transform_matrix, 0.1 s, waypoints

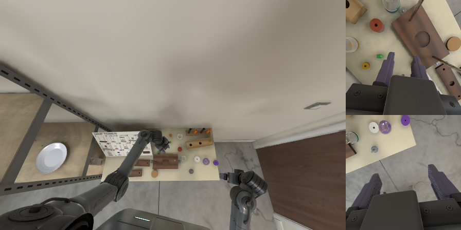R 222 -323 359, 0 0 -100, 0 -100 0, 94. L 332 90 177, -18 -27 -95, -83 56 0, 35. Base. Head 11 66. Camera 218 11 1108, 40 8 -91, 19 -98 0
right matrix: 1.000 0.000 0.000 0.222 0.000 -1.000 0.000 -0.323 0.000 0.000 -1.000 0.359; gripper: 0.094
left matrix: -0.532 -0.828 -0.179 0.332 -0.784 0.561 -0.266 0.090 0.320 -0.001 -0.947 0.177; gripper: 0.035
base: 0.000 0.000 0.000
head: 0.193 1.151

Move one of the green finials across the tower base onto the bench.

left matrix: -0.754 -0.628 -0.193 0.328 -0.609 0.778 -0.155 0.110 0.247 0.001 -0.969 0.147
head: 0.191 1.150
